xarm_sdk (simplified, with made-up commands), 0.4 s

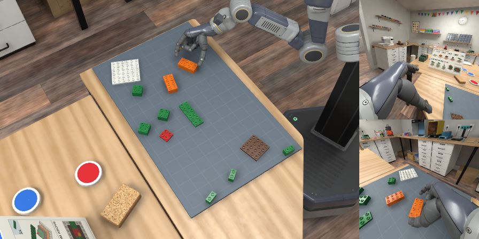R 362 -485 53, 61 10 -79, 16 -99 0, 49, tips 15 3 124, 15 91 125, 6 43 74, -10 40 66, -21 39 60. L 427 105 286, 51 -57 -64, -85 -42 -30, 96, tips 15 12 123, 21 -106 124, 4 -106 125, -13 -107 122, -28 -104 102. Base. Camera 1055 90 1125, -39 -35 -85, -63 78 -4
right.set_servo_cartesian([362.2, -484.7, 53.0, -179.9, -38.1, 9.0])
right.set_gripper_position(435)
right.move_thumb(15.4, 2.9, 124.3)
right.move_index(15.4, 90.6, 125.4)
right.move_middle(6.2, 43.4, 74.5)
right.move_ring(-9.8, 40.1, 66.2)
right.move_little(-21.2, 39.1, 59.8)
left.set_servo_cartesian([426.9, 104.7, 285.7, -154.8, -44.7, -82.0])
left.set_gripper_position(850)
left.move_thumb(15.0, 12.0, 123.1)
left.move_index(21.1, -105.6, 124.2)
left.move_middle(4.0, -106.2, 125.3)
left.move_ring(-12.6, -106.9, 121.5)
left.move_little(-28.2, -104.4, 102.2)
base.move(0.0, 0.0, 0.0)

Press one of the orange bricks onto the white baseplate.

right.set_servo_cartesian([364.0, -484.8, 32.0, -180.0, -38.1, 9.0])
right.set_gripper_position(420)
right.move_thumb(15.3, 5.4, 124.3)
right.move_index(15.4, 88.7, 125.4)
right.move_middle(6.4, 43.5, 74.8)
right.move_ring(-9.8, 40.4, 66.5)
right.move_little(-20.6, 39.2, 59.7)
left.set_servo_cartesian([426.8, 104.7, 285.8, -154.7, -44.7, -82.0])
base.move(-0.1, 0.1, 0.0)
